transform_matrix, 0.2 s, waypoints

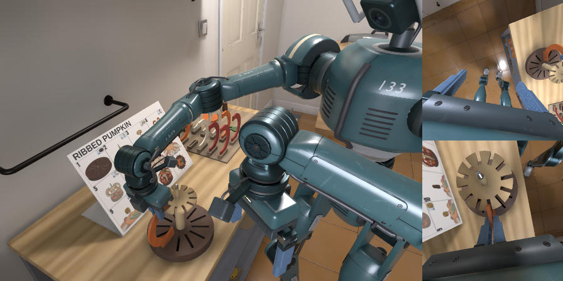R 565 -175 163, -19 -9 -98, -50 87 2, 6. L 477 109 327, 0 0 -100, 0 -100 0, 110. Base. Camera 686 334 719, -41 -73 -54, -87 49 -1
right matrix: -0.845 -0.498 -0.194 0.565 -0.489 0.867 -0.094 -0.175 0.215 0.015 -0.976 0.163; gripper: 0.006
left matrix: 1.000 0.000 0.000 0.477 0.000 -1.000 0.000 0.109 0.000 0.000 -1.000 0.327; gripper: 0.110
base: 0.000 0.000 0.000

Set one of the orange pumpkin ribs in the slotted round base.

right matrix: -0.845 -0.499 -0.194 0.564 -0.490 0.867 -0.095 -0.174 0.215 0.015 -0.976 0.162; gripper: 0.000
